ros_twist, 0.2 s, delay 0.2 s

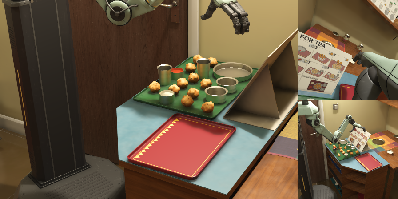R 625 345 315, 0 0 -100, 100 1 0, 115, tips 19 -43 127, 27 153 128, 5 154 128, -16 155 124. Camera 1797 -844 861, -72 53 -44, 60 80 -3

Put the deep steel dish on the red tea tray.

twist: {linear: {x: -0.106, y: 0.145, z: -0.113}, angular: {x: 0.00, y: 0.00, z: 0.15}}
gripper: {position: 0.115}
thumb: {thumb_x: 0.000, thumb_y: -0.009, thumb_z: -0.010}
index: {index_x: 0.000, index_y: 0.010, index_z: -0.002}
middle: {middle_x: 0.000, middle_y: 0.000, middle_z: 0.000}
ring: {ring_x: 0.000, ring_y: 0.000, ring_z: 0.000}
